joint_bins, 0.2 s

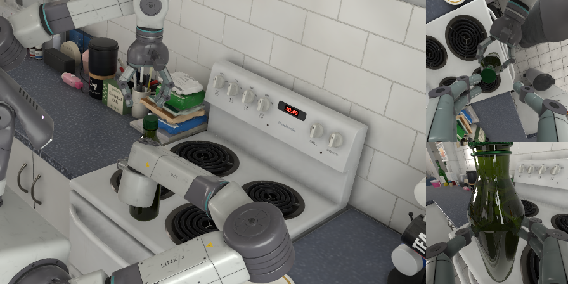R joints -46 145 78 123 -139 40 -8, 561 88 181, 69 66 -30, 69 -72 0, 67, tips 0 -43 145, 12 41 147, -12 41 147. L joints 150 23 -105 66 -53 111 -160, 545 97 352, 0 1 -100, -91 41 0, 53, tips 0 36 146, 12 -34 146, -12 -34 147. Torso joints 160. Camera -317 -892 964, 66 58 -47, 70 -70 11

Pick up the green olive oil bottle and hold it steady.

127 128 128 128 127 128 128 105 128 128 128 128 128 128 128 128 128 127 128 128 128 127 126 128 108 128 128 128 128 128 128 128 128 128 128
